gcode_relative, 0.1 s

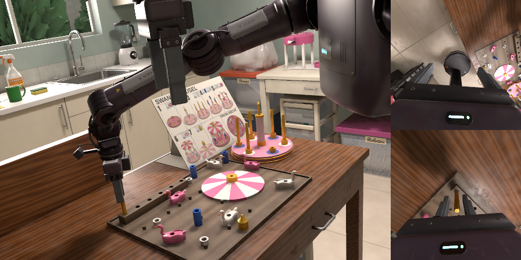R 646 -294 96, 0 0 -100, 10 -100 0, 32. L 444 160 478, 0 0 -100, 21 -98 0, 110. Base. Camera 423 702 586, -1 -95 -31, -99 6 -13

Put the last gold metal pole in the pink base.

T1 G91 G1 X0.0 Y0.0 Z0.0 A0.0 B0.0 C0.0 S0.0
